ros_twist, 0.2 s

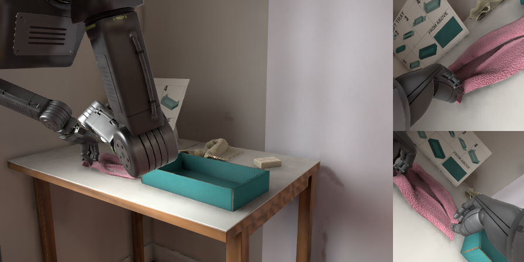R 392 46 787, 21 2 -98, 97 9 21, 11, tips 12 28 104, 18 51 106, 3 53 106, -10 52 102, -23 53 92. L 401 227 755, 5 0 -100, -99 -10 -5, 0, tips 15 -40 101, 18 -52 106, 4 -50 105, -10 -44 103, -23 -46 92. Base. Camera -332 -656 1082, 82 53 -20, 54 -84 -1

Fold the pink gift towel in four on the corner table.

right_twist: {linear: {x: -0.001, y: 0.001, z: -0.057}, angular: {x: 0.01, y: -0.05, z: -0.07}}
right_gripper: {position: 0.004}
right_thumb: {thumb_x: 0.002, thumb_y: 0.024, thumb_z: -0.010}
right_index: {index_x: 0.000, index_y: -0.016, index_z: -0.006}
right_middle: {middle_x: 0.000, middle_y: -0.013, middle_z: -0.006}
right_ring: {ring_x: 0.000, ring_y: 0.000, ring_z: 0.000}
right_little: {little_x: 0.000, little_y: 0.000, little_z: 0.000}
left_twist: {linear: {x: 0.000, y: 0.000, z: 0.000}, angular: {x: 0.00, y: 0.00, z: 0.00}}
left_gripper: {position: 0.000}
left_thumb: {thumb_x: 0.000, thumb_y: 0.000, thumb_z: 0.000}
left_index: {index_x: 0.000, index_y: 0.000, index_z: 0.000}
left_middle: {middle_x: 0.000, middle_y: 0.000, middle_z: 0.000}
left_ring: {ring_x: 0.000, ring_y: 0.000, ring_z: 0.000}
left_little: {little_x: 0.000, little_y: 0.000, little_z: 0.000}
cmd_vel: {linear: {x: 0.000, y: 0.000}, angular: {z: 0.00}}
